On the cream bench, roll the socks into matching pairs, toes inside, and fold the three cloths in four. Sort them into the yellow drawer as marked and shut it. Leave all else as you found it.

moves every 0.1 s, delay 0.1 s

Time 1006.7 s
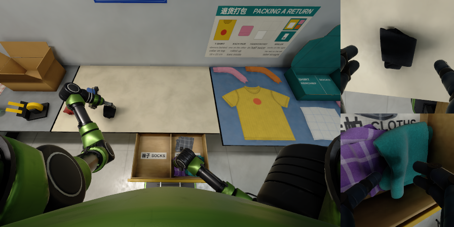C562 R531727279545589500589455500045t500468645i512530646m488530646e584649223 L396689364494597524600506499109t500564646i512437647m488437646e428647279 E500562

R492488499500500503500
R495491499
hold
hold
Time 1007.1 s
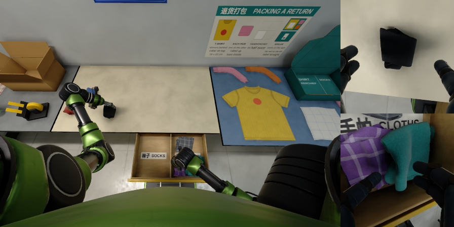C562 R528723279542591500591458500045t500468645i512530646m488530646e585649224 L396689364494597524600506499109t500564646i512437647m488437646e428647279 E500562

hold
R502501498500500502500
R504502496500501505500
R507503493500501509500
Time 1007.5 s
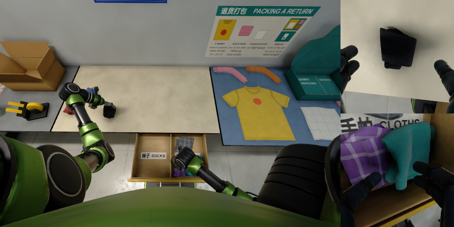C562 R528723279541591500591459500045t500468645i512530646m488530646e585649224 L396689364494597524600506499109t500564646i512437647m488437646e428647279 E500562

R510503491501500511500
R511504490500500513500
R511505489500500513500
R509506490500500513500
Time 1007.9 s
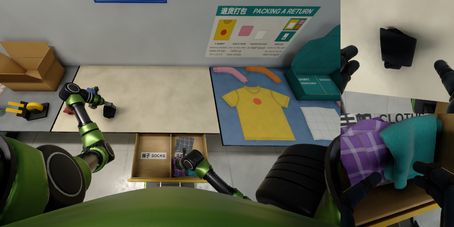C562 R531724276528596500596472500045t500469645i512530646m488530646e588645215 L396689364494597524600506499109t500564646i512437647m488437646e428647279 E500562

R508508492501500512500
R505511494501500511500
R502513495500500509500
R499513497500500508500
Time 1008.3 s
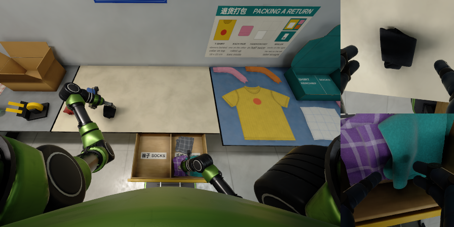C562 R533728274514599500599486500045t500469645i512530646m488530646e585641205 L396689364494597524600506499109t500564646i512437647m488437646e428647279 E500562

R498513497500500507500
R496512498500500506500
R494512499500500505500
R492511499
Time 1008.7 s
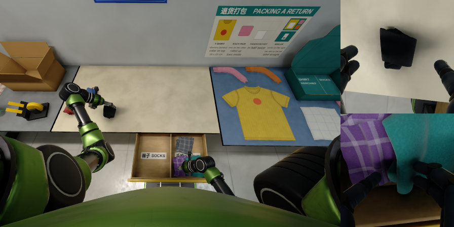C562 R532732273506600500600494500045t500469645i512530646m488530646e580641202 L396689364494597524600506499109t500564646i512437647m488437646e428647279 E500562

R491510499500500502500
R492508499
R494505500
R496503499
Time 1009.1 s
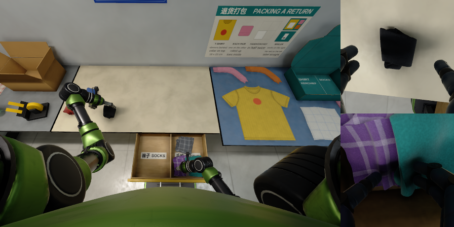C562 R528736273504600500600496500045t500469645i512530646m488530646e581642204 L396689364494597524600506499109t500564646i512437647m488437646e428647279 E500562

hold
hold
hold
R499501497
R497502495
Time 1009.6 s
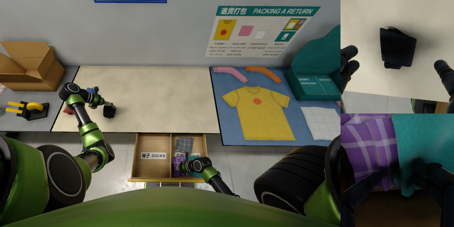C562 R528736273504600500600496500045t500469645i512530646m488530646e582643206 L396689364494597524600506499109t500564646i512437647m488437646e428647279 E500562

R495503494
R494503494
R494503494
R494503494
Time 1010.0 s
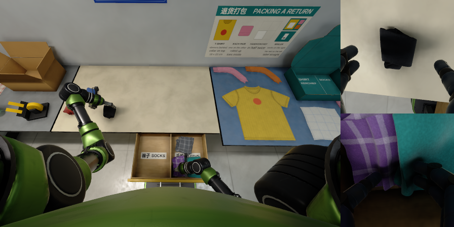C562 R526737271504600500600496500045t500469645i512530646m488530646e585643207 L396689364494597524600506499109t500564646i512437647m488437646e428647279 E500562

R496503496
R497503498
hold
Ri500499501
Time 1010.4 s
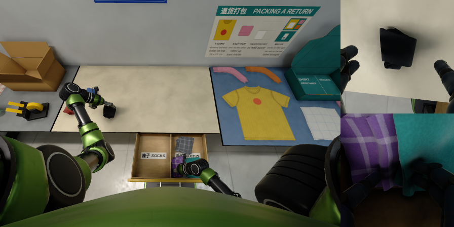C562 R524738270504600500600496500045t500469645i512530646m488530646e587643210 L396689364494597524600506499109t500564646i512437647m488437646e428647279 E500562

R500501499
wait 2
R500496499m500499501
R500490499
R501483499
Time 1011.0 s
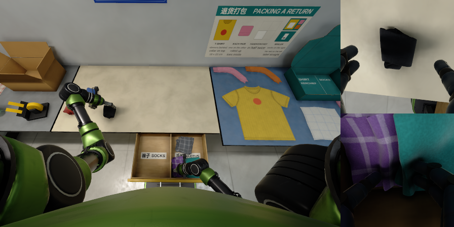C562 R524738270504600500600496500045t500469645i512530647m488531647e587643210 L396689364494597524600506499109t500564646i512437647m488437646e428647279 E500562

R501477500i500498499
R503474502i500499499m500500499
R504473504i500500499
R507475506i500501500
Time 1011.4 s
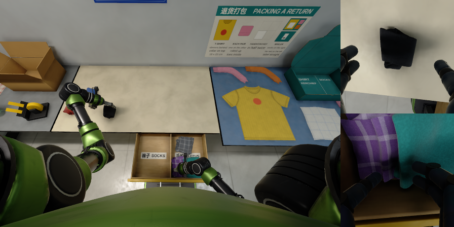C562 R525730271504600500600496500044t500469645i512529647m488530647e588641207 L396689364494597524600506499109t500564646i512437647m488437646e428647279 E500562

R510476508
R511477510
R511477511
R511477511
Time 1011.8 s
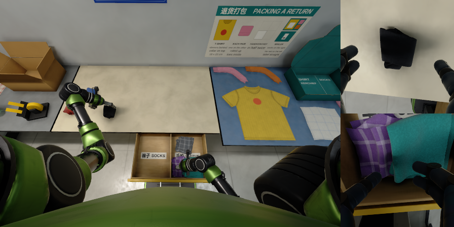C562 R528721274503600500600497500044t500469645i512530647m488530646e584640202 L396689364494597524600506499109t500564646i512437647m488437646e428647279 E500562

R512477510
R512478510
R512479510
R510481509
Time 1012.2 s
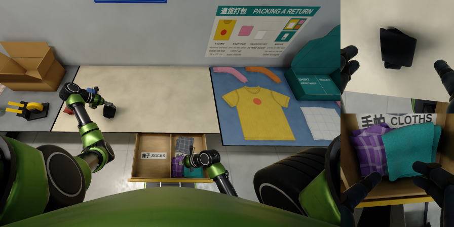C562 R532713278503600500600497500044t500469645i512530647m488530646e576640198 L396689364494597524600506499109t500564646i512437647m488437646e428647279 E500562

R508485507
hold
hold
R501499499
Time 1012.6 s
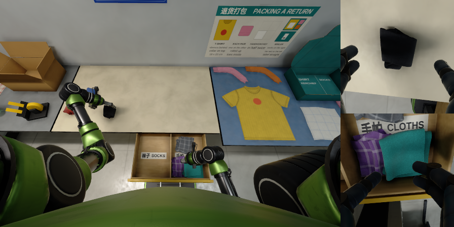C562 R534709280503600500600497500044t500469645i512530647m488530646e571641197 L396689364494597524600506499109t500564646i512437647m488437646e428647279 E500562

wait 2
R502496507502502501500 L500501499t500496500i500505500m500506500
R503492517503504501500 L500503499499500500500
R505486531505506502500 L500506500498500500500i500505500
R507483541507508502500 L500509501498500499500t500496500i500504500m500503500
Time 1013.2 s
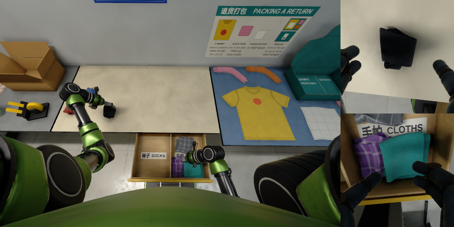C562 R535707283503600501600497498044t500469645i512530647m488530646e569641198 L396690364494597523600506499103t500561646i512440647m488441646e427647279 E500562

R510482548508509502500 L500511502498500499500t500493501i500506501m500506501
R514483549508510502500 L500511502497500499500t500498500i500502500m500501500
R519486548507509502500 L500510502497500499500t500494501i500506501m500506501
R523490547507508502500 L500510501t500502499i500499500m500499500
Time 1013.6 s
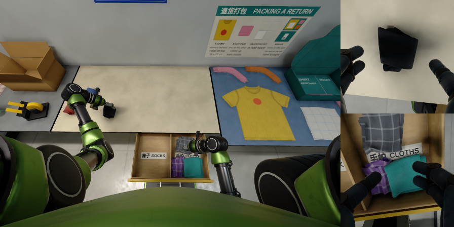C562 R538702299501600509599500487044t500469645i512530647m488530646e562646205 L396694365495598520600505499093t500556646i512445647m488445647e427646281 E500562

R526493546506507502500 L500510501498500499500
R528494546506507501500 L501511501497500499500t500503499
R529494546506507501500 L501510501
R529495546506508501500 L500511500497500499500
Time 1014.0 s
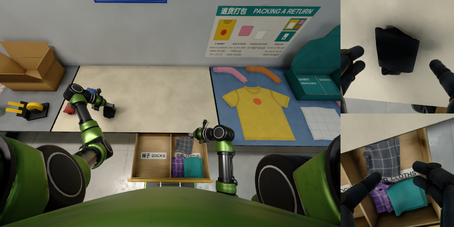C562 R546699316499599517597504478044t500469645i512530647m488530646e556651217 L396698366497598517600504499095t500557646i512445647m488445647e426645283 E500562

R530495544506508502500 L500510500m500499500
R533495542506508502500 L500510500497500499500
R539495534506506501500 L501511499
R546496526505505500500 L501511499497500499500
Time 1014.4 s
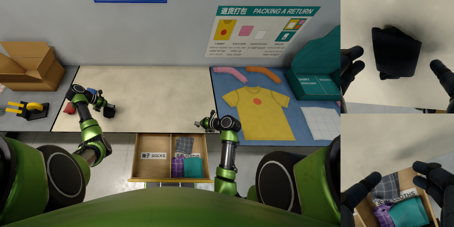C562 R557697332499597523595508469044t500469645i512530647m488530646e555654230 L396702366498599514600502499095t500557646i512445647m488444647e425644285 E500562

R551497515504504500500 L501510499497500499500
R554497508503504501500 L500510499
R555498503502503500500 L500511499498500499500
R554498502502503500500 L500511499497500499500
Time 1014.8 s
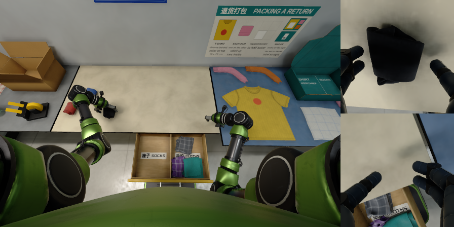C562 R574696339499596529593511465044t500469645i512530647m488530646e555655239 L396706366499599510600501499095t500557646i512445647m488444647e424643286 E500562

R546498501502503500500 L500508500
R535498501 L500506500
R521499500 L501504499499500500500
hold
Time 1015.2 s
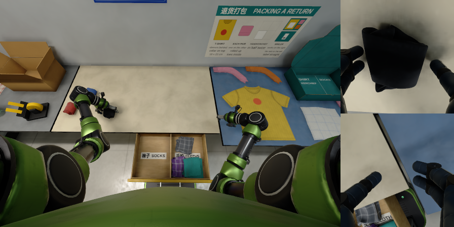C562 R590695340499595531592513462044t500469645i512530647m488530646e558655245 L396709366500600508600500499095t500557646i512445647m488444647e422642288 E500562

hold
L500499499
hold
hold
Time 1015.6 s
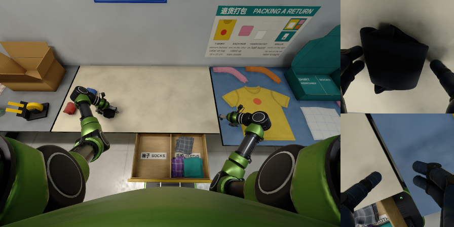C562 R593695340500595531592512462044t500469645i512530647m488530646e559655247 L396710366500600507600500499095t500557646i512445647m488444647e422642289 E500562

hold
Lt500492500i500507500m500507500
L500500499t500488500i500511500m500511500
Lt500488500m500511500
L499501499t500488500i500511500m500511500
Lt500488500i500511500m500511500
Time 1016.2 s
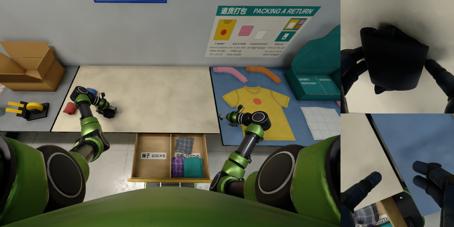C562 R593695340500595531592512462044t500469645i512530647m488530646e559655247 L396710366500600507600500499077t500547646i512453647m488453647e422641289 E500562

L500501499t500488500i500511500m500512500
Lt500490500i500511500m500512500
Lt500496499i500503499m500503499
Lt500493499i500506499m500505499
